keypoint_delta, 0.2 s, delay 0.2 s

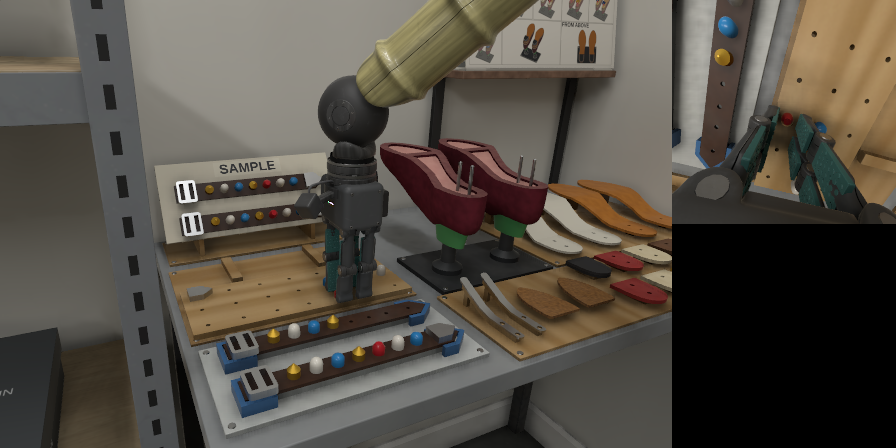R 23 304 595, 0 100 -1, -42 1 91, 23. Camera 325, 1 35 94, 100 -2 0

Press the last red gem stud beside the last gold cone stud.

R500503499499499502499499502
